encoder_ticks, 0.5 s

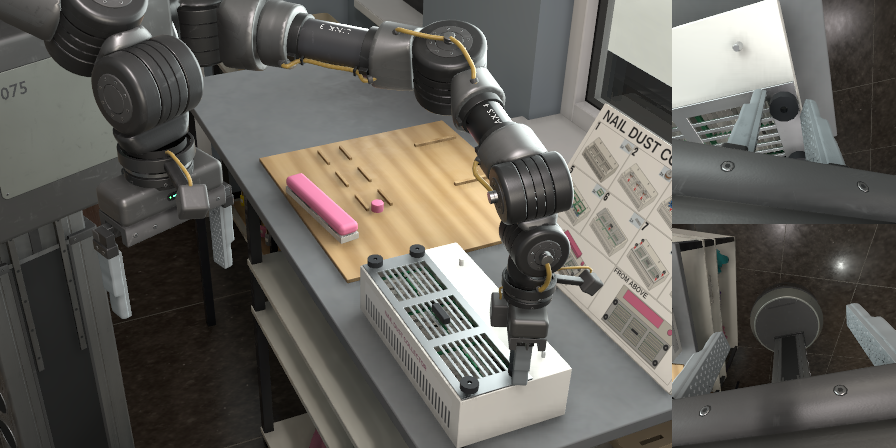R joints 149 -1 -146 96 -27 53 -173, 518 -99 435, 0 0 -100, 0 -100 0, 110. L joints 89 31 -110 62 -72 9 -15, 625 356 113, 0 0 -100, 67 -74 0, 34. Torso joints 763. Base. Camera 1195 -492 988, -62 56 -54, 68 74 -1
3740,2037,381,3144,1738,2654,85,110,3064,2399,802,2750,1227,2148,1874,34,763,0,0,2048

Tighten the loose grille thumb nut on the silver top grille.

3739,2036,379,3146,1743,2651,87,110,3054,2399,820,2742,1217,2138,2595,34,765,0,0,2048
